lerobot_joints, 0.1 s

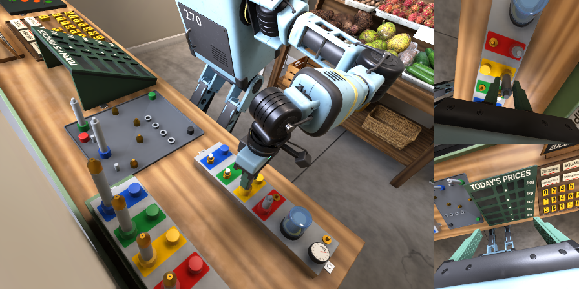R joints 139 38 -77 97 115 -114 67, 438 -193 374, 0 0 -100, 0 -100 0, 110. L joints 79 86 -57 103 88 -90 112, 408 526 95, 0 0 -100, 100 10 0, 27. Torso joints 434. Base. Camera 739 676 575, -53 -43 -73, -72 68 12
{"right_j1.pos": 138.7, "right_j2.pos": 38.3, "right_j3.pos": -77.1, "right_j4.pos": 97.4, "right_j5.pos": 115.2, "right_j6.pos": -114.2, "right_j7.pos": 66.9, "right_grip.pos": 100, "left_j1.pos": 79.3, "left_j2.pos": 86.0, "left_j3.pos": -56.5, "left_j4.pos": 102.6, "left_j5.pos": 87.8, "left_j6.pos": -89.9, "left_j7.pos": 111.5, "left_grip.pos": 25, "t1.pos": 434.2, "forward.pos": 0.0, "left.pos": 0.0, "turn_left.pos": 0.0}

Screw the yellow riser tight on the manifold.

{"right_j1.pos": 138.7, "right_j2.pos": 38.3, "right_j3.pos": -77.1, "right_j4.pos": 97.4, "right_j5.pos": 115.2, "right_j6.pos": -114.2, "right_j7.pos": 66.9, "right_grip.pos": 100, "left_j1.pos": 78.3, "left_j2.pos": 86.0, "left_j3.pos": -55.5, "left_j4.pos": 102.6, "left_j5.pos": 87.8, "left_j6.pos": -89.9, "left_j7.pos": 138.0, "left_grip.pos": 25, "t1.pos": 434.2, "forward.pos": 0.0, "left.pos": 0.0, "turn_left.pos": 0.0}
